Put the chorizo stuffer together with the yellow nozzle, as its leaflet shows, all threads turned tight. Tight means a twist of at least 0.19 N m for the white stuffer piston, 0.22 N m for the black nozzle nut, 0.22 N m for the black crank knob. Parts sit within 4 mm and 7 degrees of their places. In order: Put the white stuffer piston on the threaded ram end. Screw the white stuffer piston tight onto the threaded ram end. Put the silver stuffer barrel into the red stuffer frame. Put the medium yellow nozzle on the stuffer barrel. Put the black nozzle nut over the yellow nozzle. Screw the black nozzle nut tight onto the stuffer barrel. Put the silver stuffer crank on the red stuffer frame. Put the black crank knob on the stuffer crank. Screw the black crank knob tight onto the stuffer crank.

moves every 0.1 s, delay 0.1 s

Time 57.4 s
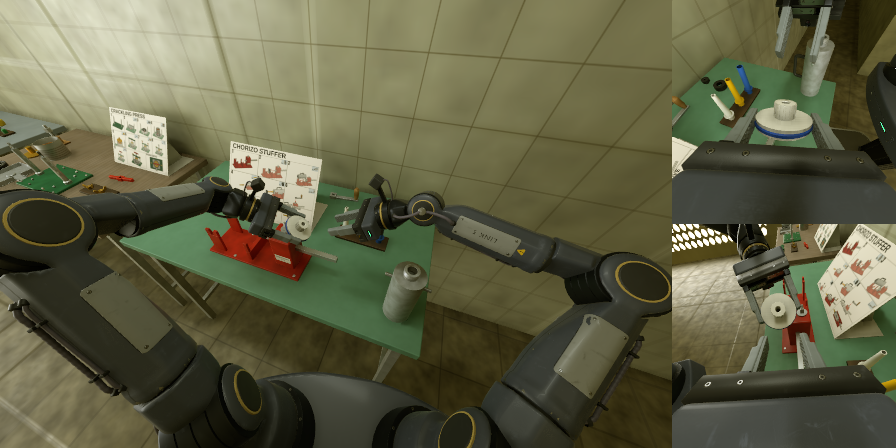C546 R502613356418552525533506594044e613583295 L476622362583555500493510401075e412552294 E508546

R558505487494510483500 L451508520502505524500
R559504487495510483500 L449509524502506525500
R559504487495509483500 L451511527502507526500
R559503487495509483500 L453514530501508526500
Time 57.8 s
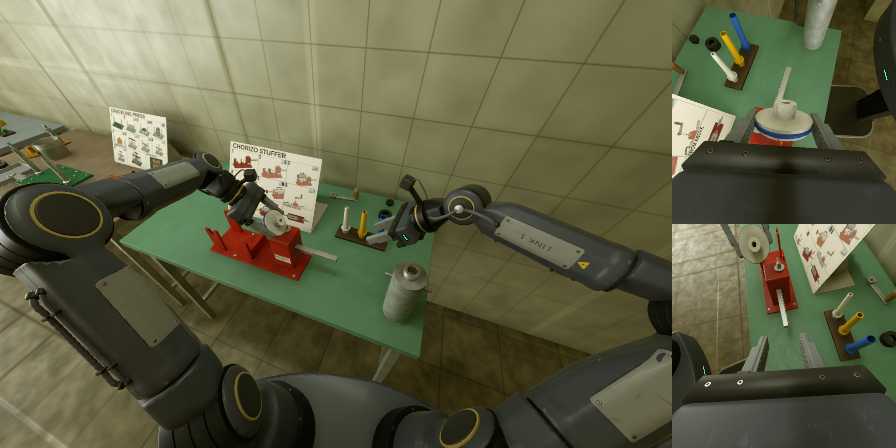C546 R528615351439573531548503588044e617569275 L456625371560580496482508402075e415553299 E508546

R560502487496510483500e492475461 L457521531501508526500e510520534
R561501486497510484500e488475462 L463531530501507525500e511522534
R561500485496510484500e487478465 L472540525500506522500
R560500486496511484500 L484545517500505516500
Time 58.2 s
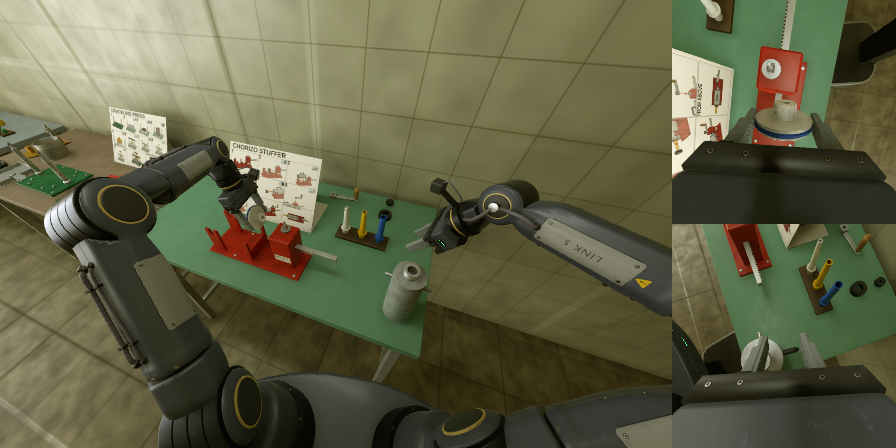C546 R553616346463586534560495580044e615559258 L437635384526596492469500405075e419561312 E508546

R560500486497511483500 L492546509501503511500
R562498485498511483500 L496543503501502507500
R560497485498511483500 L499533499500502504500
R560496486498511483500 L501524498500501502500
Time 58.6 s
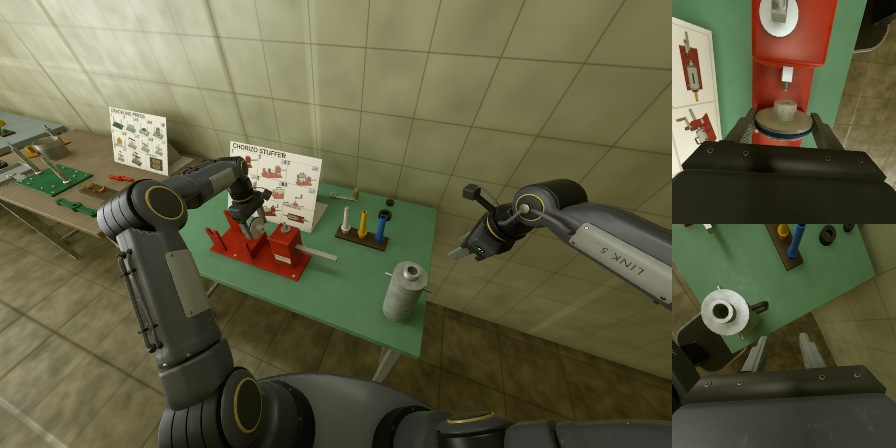C546 R579616340490593534570483570044e607551245 L432654389508599491465494406075e423568321 E508546

R559495486499511483500 L501516498
R555495486499511484500 L500507498
R545495488499510485500 L500501499
R536495490500509486500e478487500 L500500499
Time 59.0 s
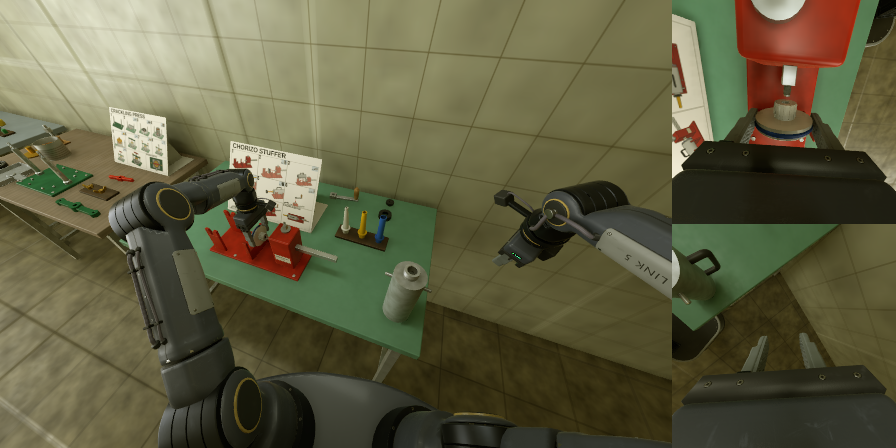C546 R604614334518593531574467558044e599545239 L432662389506599491464493407075e423570323 E508546

R523496493500506490500e482490502 L500501499
R510498496500503495500e491496502
Re498499501 L500499499
hold
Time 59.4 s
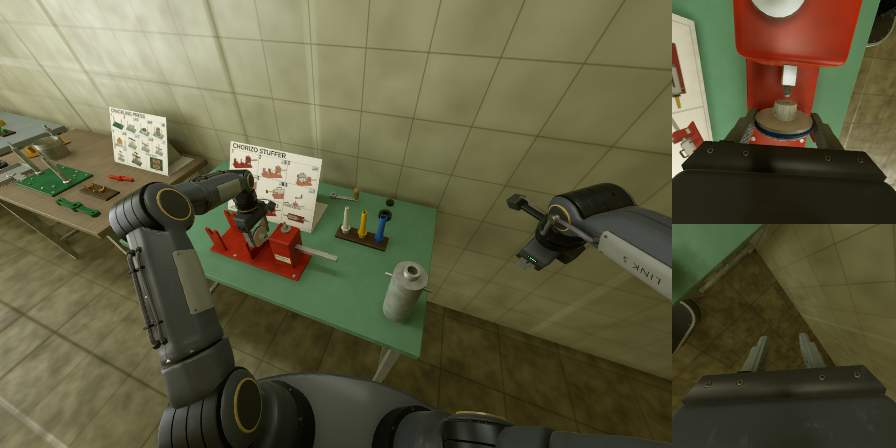C546 R615613332533590528574456552044e592542239 L432662389506599491464493407075e423571323 E508546

R500499498
hold
hold
R500500497
hold
